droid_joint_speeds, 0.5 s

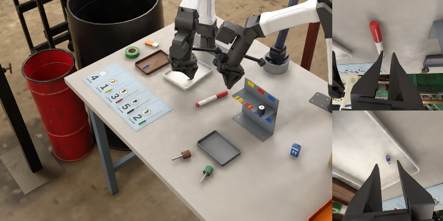R joints 20 -4 127 52 98 51, 276 -211 35, 12 -10 -99, 53 85 -2, 32. L joints 63 14 102 40 107 25, 269 -33 72, 44 -21 -87, 54 84 7, 16. Camera 1280 662 1175, -49 -50 -71, -68 74 -5

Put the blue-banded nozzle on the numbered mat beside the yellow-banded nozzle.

[0.00, 0.06, 0.09, -0.15, 0.00, 0.01, 0.75, 0.00, 0.00, 0.00, 0.00, 0.00, 0.00, 0.79]
